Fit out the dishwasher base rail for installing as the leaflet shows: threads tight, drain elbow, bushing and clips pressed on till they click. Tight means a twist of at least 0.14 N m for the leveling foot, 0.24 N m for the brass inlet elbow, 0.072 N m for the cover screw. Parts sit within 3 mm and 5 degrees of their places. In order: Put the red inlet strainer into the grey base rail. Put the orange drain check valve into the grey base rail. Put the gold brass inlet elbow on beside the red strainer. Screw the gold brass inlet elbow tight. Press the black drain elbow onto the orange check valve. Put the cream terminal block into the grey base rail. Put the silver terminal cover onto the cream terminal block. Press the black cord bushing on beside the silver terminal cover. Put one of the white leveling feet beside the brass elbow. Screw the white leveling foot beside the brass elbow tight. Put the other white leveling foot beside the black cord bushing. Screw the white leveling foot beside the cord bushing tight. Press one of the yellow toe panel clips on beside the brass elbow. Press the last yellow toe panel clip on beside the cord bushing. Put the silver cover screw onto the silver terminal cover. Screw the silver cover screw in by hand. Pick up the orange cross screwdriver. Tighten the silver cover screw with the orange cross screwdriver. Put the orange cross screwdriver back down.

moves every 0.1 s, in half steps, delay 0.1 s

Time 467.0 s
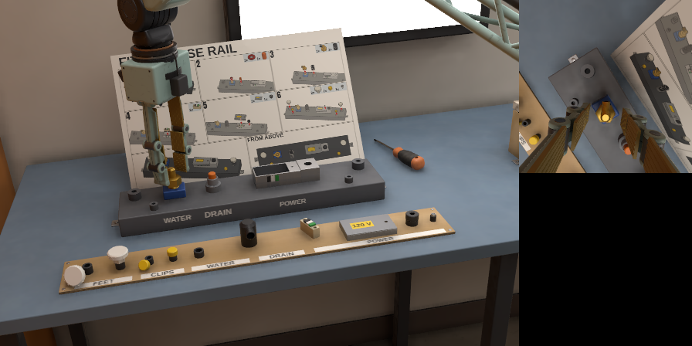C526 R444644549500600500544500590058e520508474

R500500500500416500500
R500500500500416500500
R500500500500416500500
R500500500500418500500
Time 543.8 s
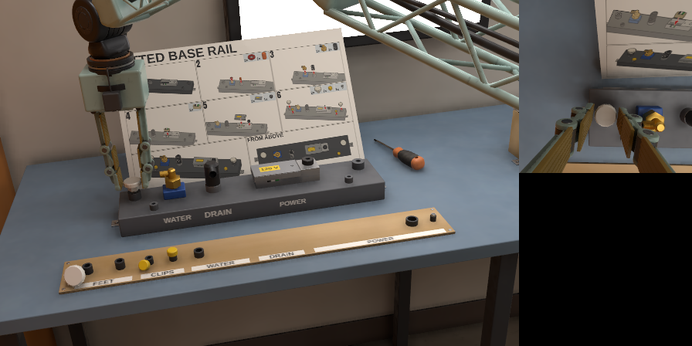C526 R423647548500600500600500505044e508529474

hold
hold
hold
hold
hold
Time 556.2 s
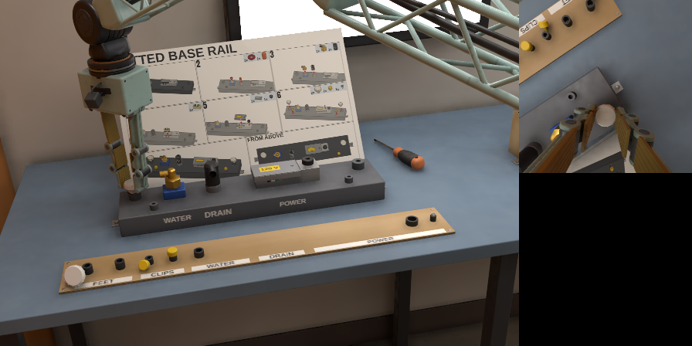C526 R423648548500600500419500558036e508529474

R498500498500582500500
R498500500500582500500
R502500500500582500500
R504502501500554502500
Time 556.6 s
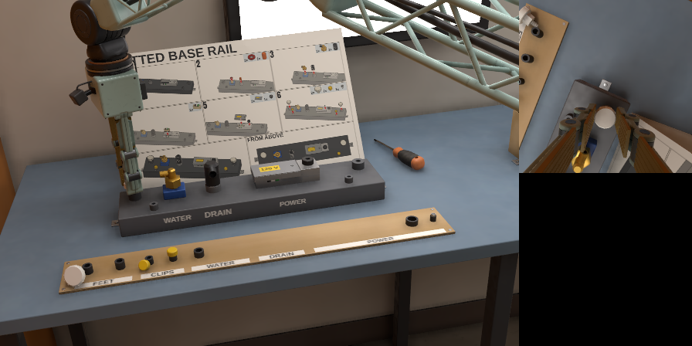C526 R422648548501600500464500593036e508529473

R502500498500526502500
hold
hold
R502500500500502498510
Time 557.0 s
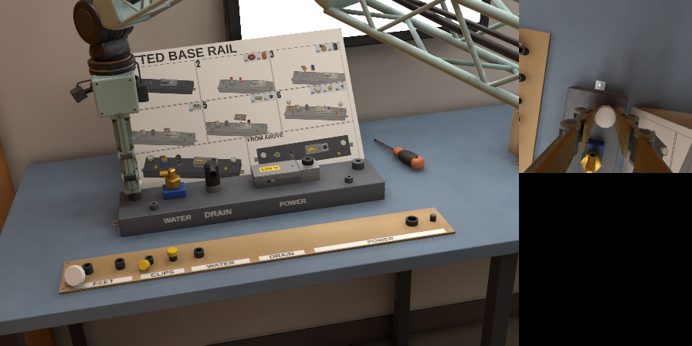C526 R423648548499600500480500598036e508528474

hold
hold
hold
hold
hold
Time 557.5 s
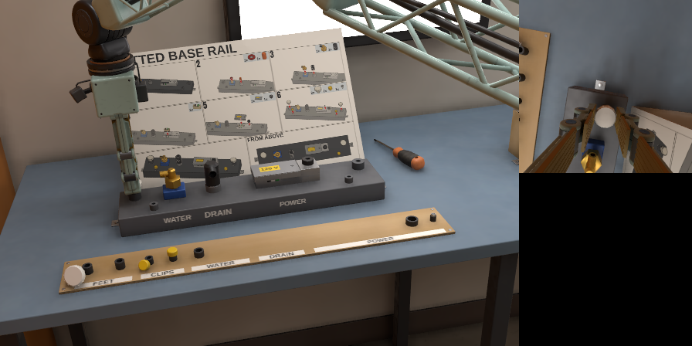C526 R423648548500600500480500598036e508529473

hold
hold
hold
hold
R499480496500498500500
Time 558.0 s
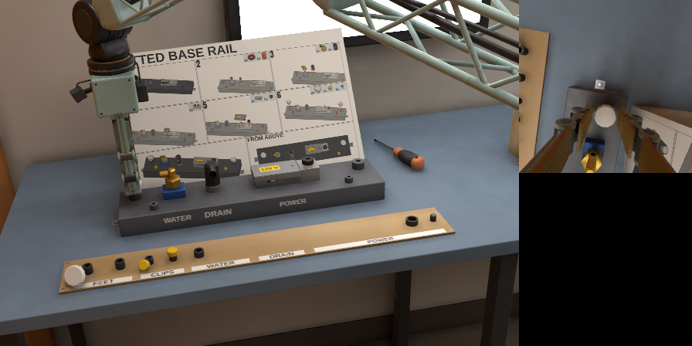C526 R423648548500600500481500598046e508529473

R497460487500494500506
R488452454504476499500
R477464421509456498500
R470478395511444496500
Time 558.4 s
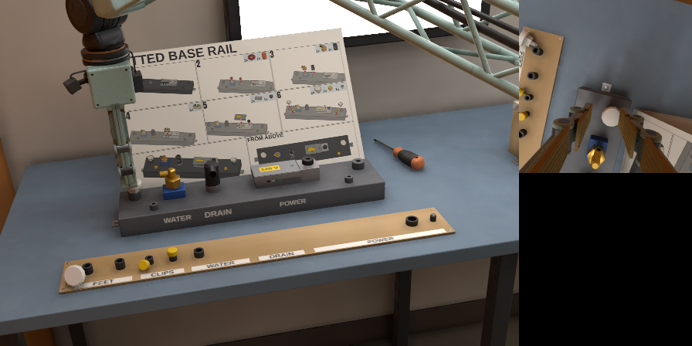C526 R421641542500600502469498595052e508522470

R468486388512438494500
R468496386512436490500
R467498382510436490500
R467498382511436488500
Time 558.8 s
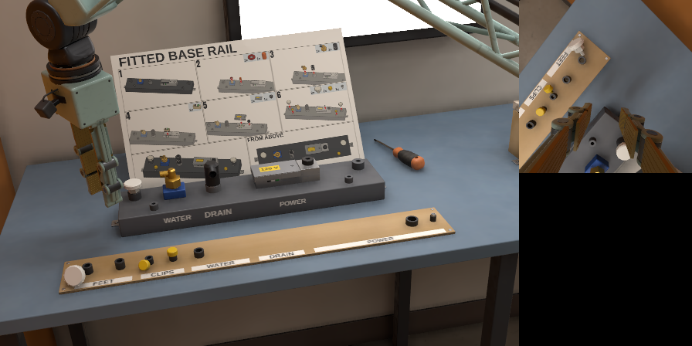C526 R414639518501599512430492571052e504506453

R467500384509436488500
R466510386509440488500
R470524397507446487500
R476542417507456489500
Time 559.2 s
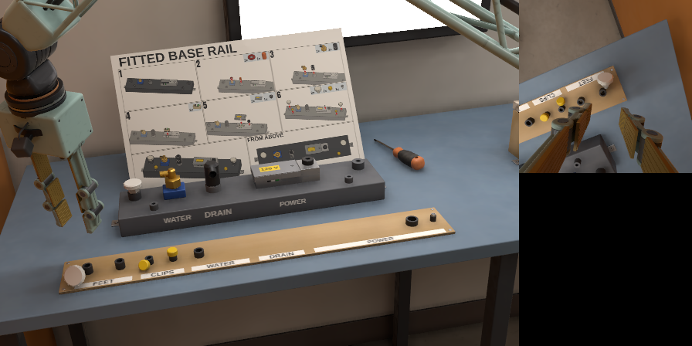C526 R407640494501598520405495531052e499498435

R483556441504468491500
R492552470501484494500
R497536487498494498500
R500518498
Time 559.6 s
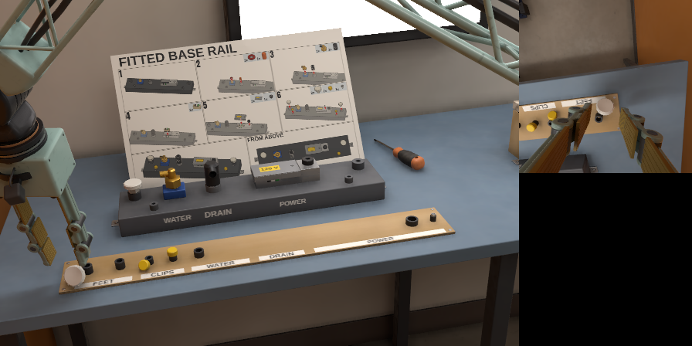C526 R404650483503597524401500512052e493502426

hold
hold
hold
R501516504
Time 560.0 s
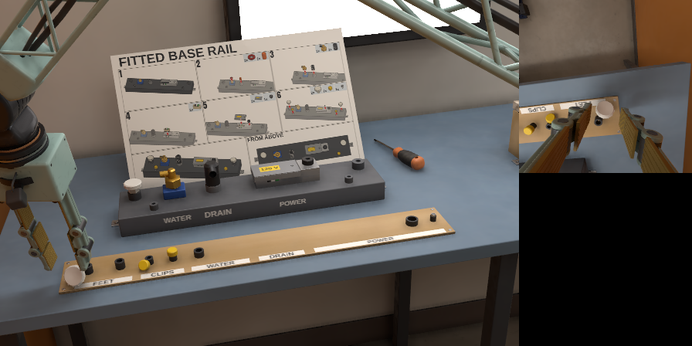C526 R404652483503597523401500511052e492503426

R502530511
R501540513
R502536511
R503532507
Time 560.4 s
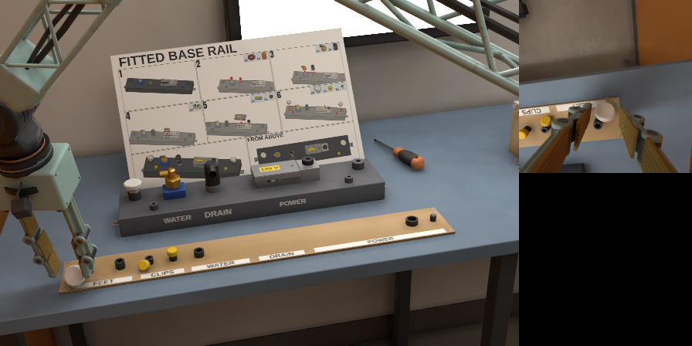C526 R405658485503597523401500511052e491506428

R503526507
hold
R500502500
hold
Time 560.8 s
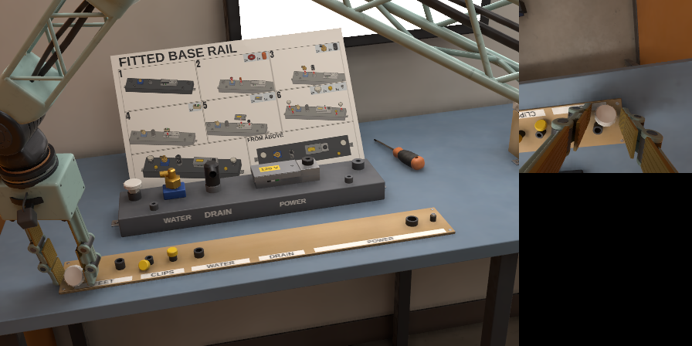C526 R405662486503597523401500511052e490509429

R498500500500500502477
hold
hold
hold
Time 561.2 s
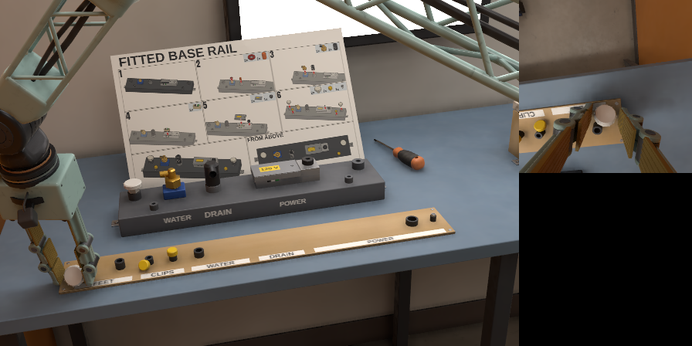C526 R405662486502597523401499511042e490509429

hold
hold
hold
R500500500500500500504
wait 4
R502476500
R504450501500500498500
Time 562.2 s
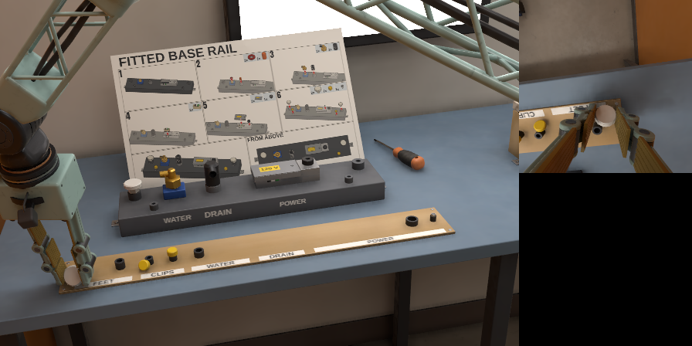C526 R405662486502597523401499511036e490509429

R509420504499498496500
R520412513497494493500
R545412528496488489500
R567424540494482482500
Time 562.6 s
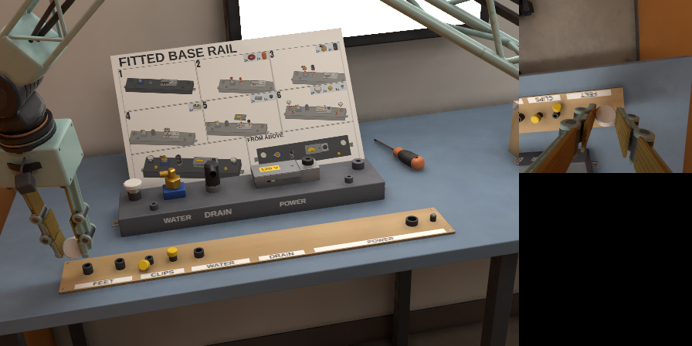C526 R408645487503597523400502508036e495500428

R588452555491474475500
R602476564490470471500
R612494568488470471500
R614500569486468470500
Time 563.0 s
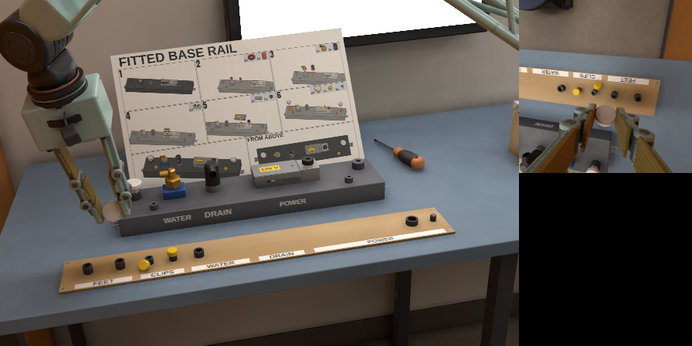C526 R427636499513597519402516487036e503492435

R614502569486468470500
R614502569486468472500
R614502569484468472500
R616500569482468471500
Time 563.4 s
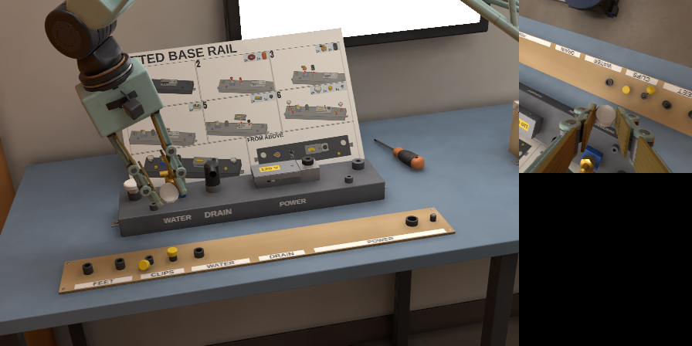C526 R451636513527595513412530462036e510492446

R616502569482470471500
R616502569481470473500
R614502569479468473500
R614502569477468474500
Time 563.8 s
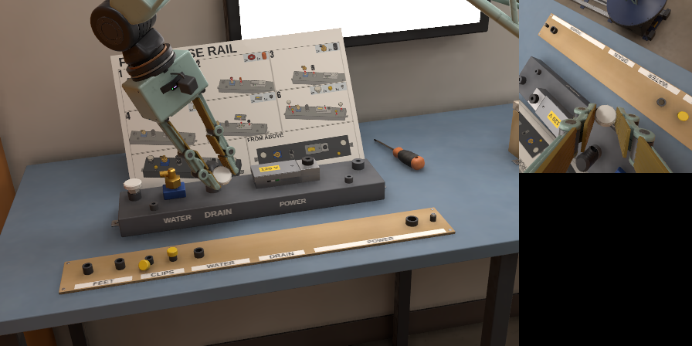C526 R474636527540591508430536439036e517494457

R614502569477470474500
R616502569477472474500
R614502569475472476500
R614502569472472477500
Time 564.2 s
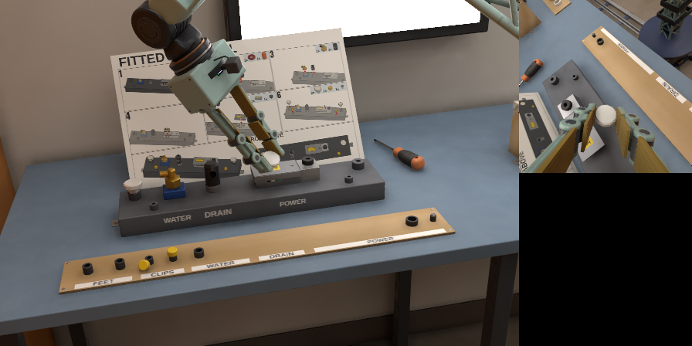C526 R498636542553585502450532419036e523498469

R614502569472472477500
R614502569472472477500
R612504568472472477500
R610506566472474479500
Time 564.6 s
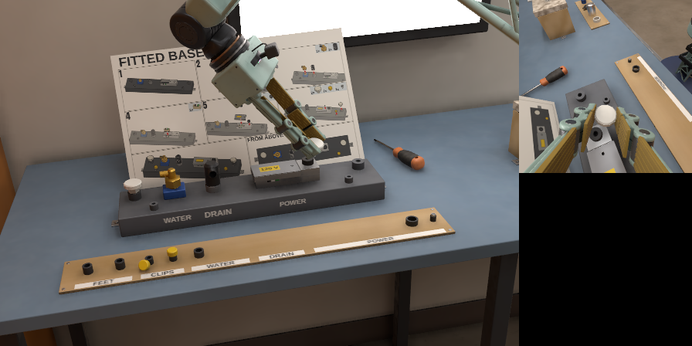C526 R522636556564577495471518406036e531506482

R599514559473478482500
R583520549477482485500
R556526533485486486500
R531526519
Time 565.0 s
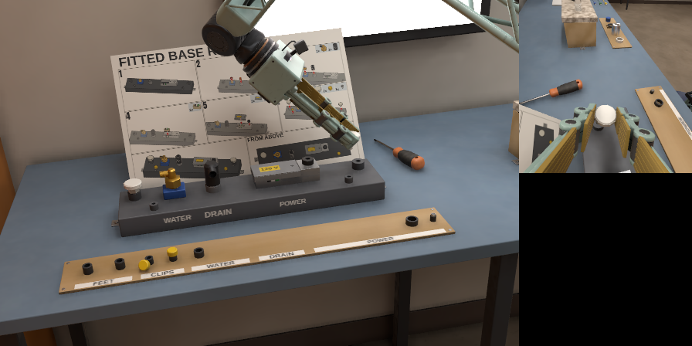C526 R541638567572569490486501401036e538515493

R513518507499496496500
hold
R500502500500498500500
hold
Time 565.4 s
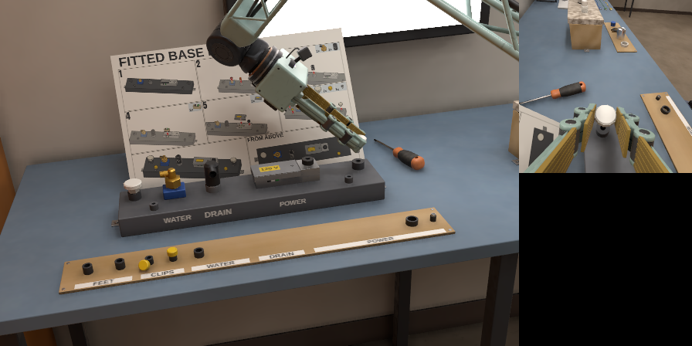C526 R543641569574567491488500401036e538520496

R500502500
R502514498
R502526498
R500528500
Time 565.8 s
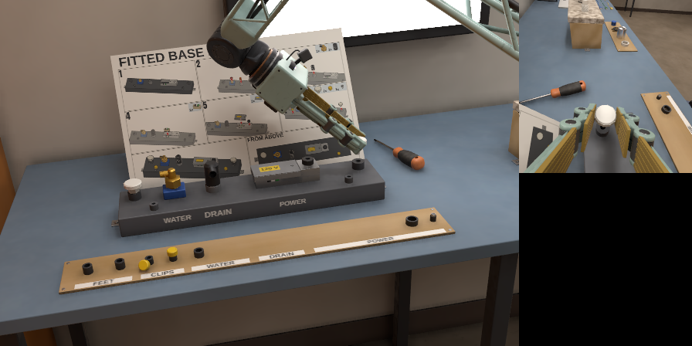C526 R544643569574567492489500401036e537520496

R498520502
R500510500
hold
hold
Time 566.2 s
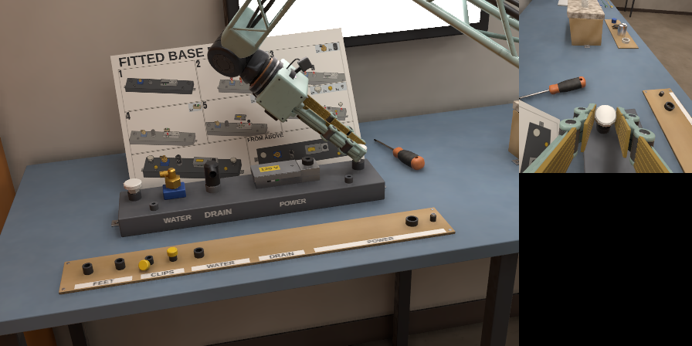C526 R544647569574567491489500401036e537523497

R500500500500500500510
hold
hold
hold
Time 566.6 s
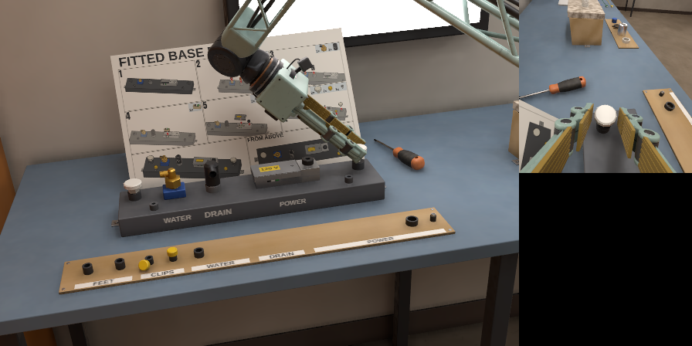C526 R544647569574567492489500401046e537523497

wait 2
R500476500
R500454500497496503503
R500440500484482515500
R502448500470466526500
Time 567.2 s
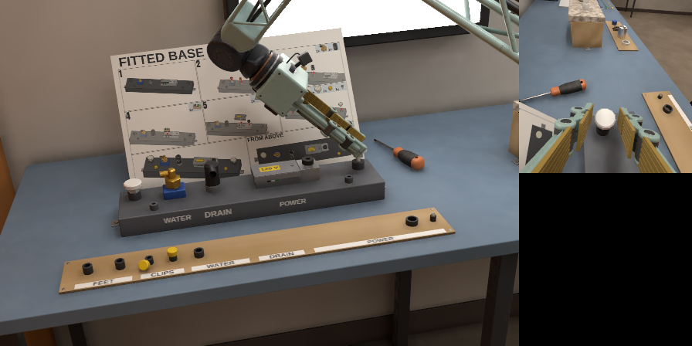C526 R543642569574567492490499401048e538519495

R506466499462454532500
R504488499459448538500
R502500498461444538500
R504500501467444538500
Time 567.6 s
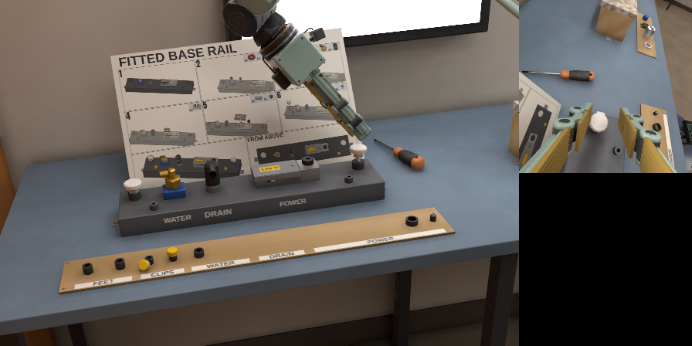C526 R544635568560580494524475406049e547502491

R502498500471444537500
R504498501476444536500
R504498501478444536500
R504496499482444535500
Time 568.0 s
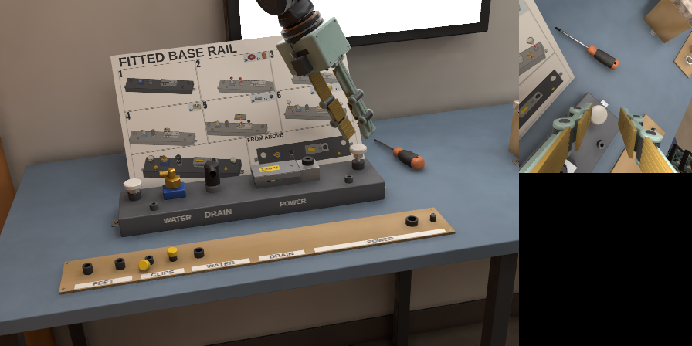C526 R545635569541591497566468433049e558489488

R504498501487444532500
R502500498489446530500
R502500500491448531500
R504500501493448529500
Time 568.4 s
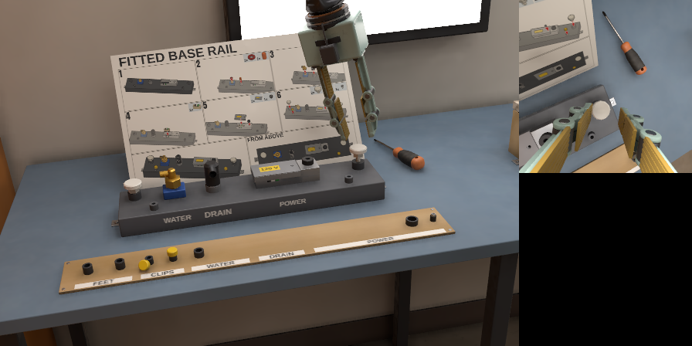C526 R545635568521598499593479470049e568479486

R504498501496450528500
R502506498497460522500
R502516500498472516500
R500514500500486508500
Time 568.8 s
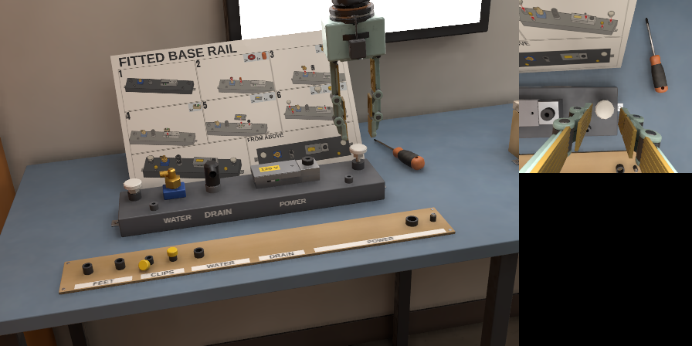C526 R546635568504600500600496505049e577474485

hold
R500502500500500502500
hold
R500502500
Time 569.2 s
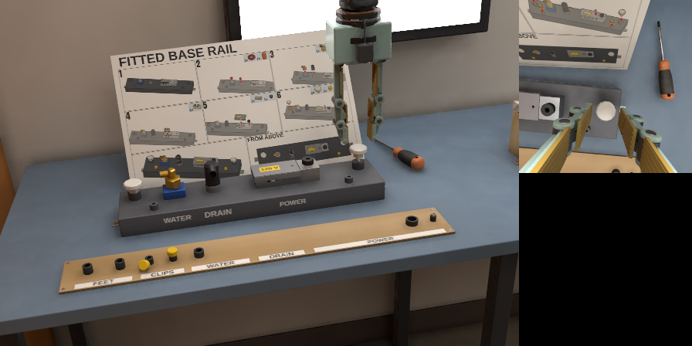C526 R546637569500600500599500512049e579474486

hold
hold
R500518498
R501534496
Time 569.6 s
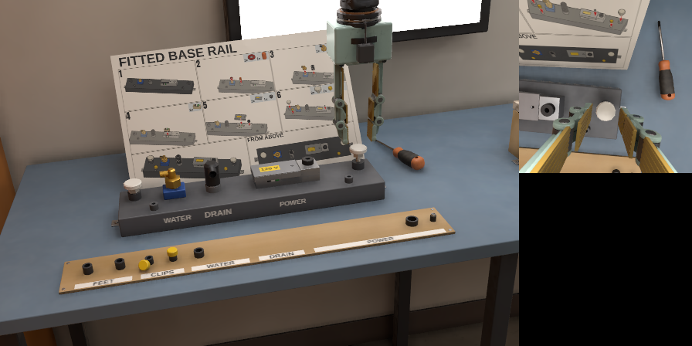C526 R546638569500600500599500512049e579475486

R500540498
R500530500
R500516500
hold
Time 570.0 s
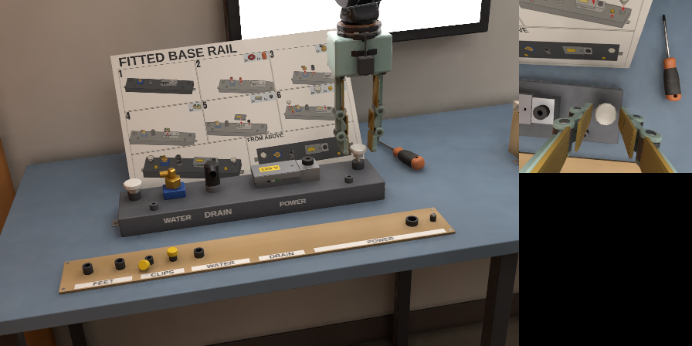C526 R546644568500600500599500512049e578478489

hold
R500498500500500500480
hold
hold
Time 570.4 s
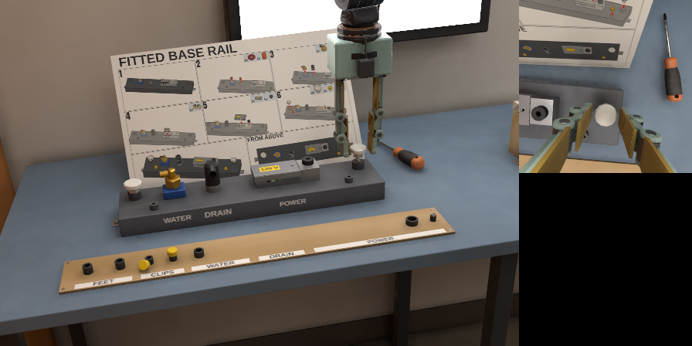C526 R546645568500600500599500512049e578478489

hold
hold
hold
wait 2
R500500500500534500500
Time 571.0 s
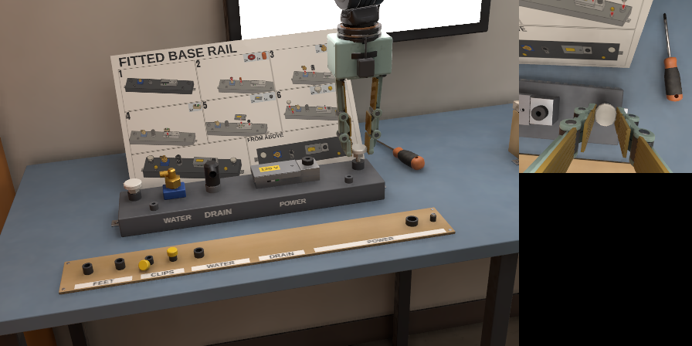C526 R546645568500600500599500512036e578478489

R500500500500568500500
R500500500500584500500
R500500500500582500500
R500500500500582500500
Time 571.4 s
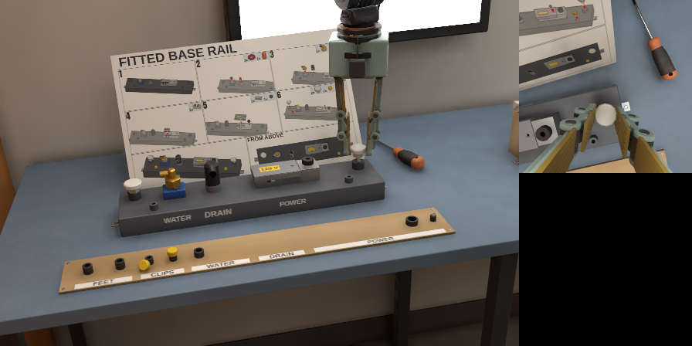C526 R546645568500600500596500472036e578478489

R500500500500582500500
R500500500500582500500
R500500500500582500500
R502500500500582500500
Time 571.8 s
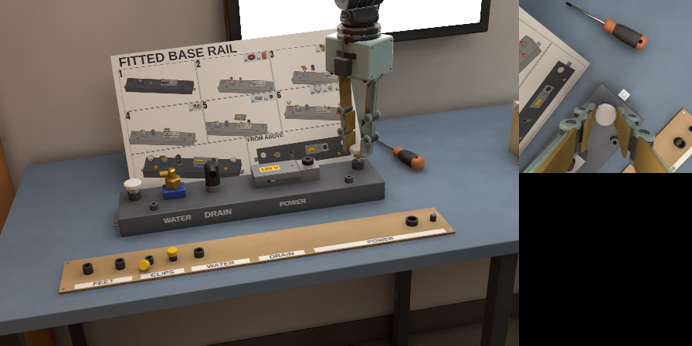C526 R546645568500600500562500422036e578478489

R502500498500582500500
R502500498500582500500
R502500498500584500500
R502500498500584500500
